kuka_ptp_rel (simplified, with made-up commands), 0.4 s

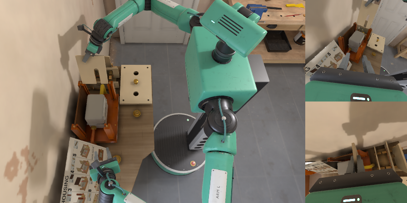R joints 73 51 -70 110 -118 66 66, 670 -196 383, 57 28 -77, -1 -94 -35, 7. L joints 83 79 -94 110 -42 44 -69, 545 304 368, 27 -80 -53, -95 -32 0, 40. Torso joints 857. Base. Camera 372 506 1283, -6 -44 -90, -100 3 5

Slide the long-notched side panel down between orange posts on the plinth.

R: PTP_REL {A1 5.53, A2 -8.40, A3 -5.85, A4 -0.47, A5 -6.81, A6 12.36, A7 2.47}
R: GRIP(0.0)
L: PTP_REL {A1 -0.13, A2 -0.01, A3 -0.07, A4 0.05, A5 0.00, A6 -0.17, A7 -0.15}
SET_torso({t1 1.6})
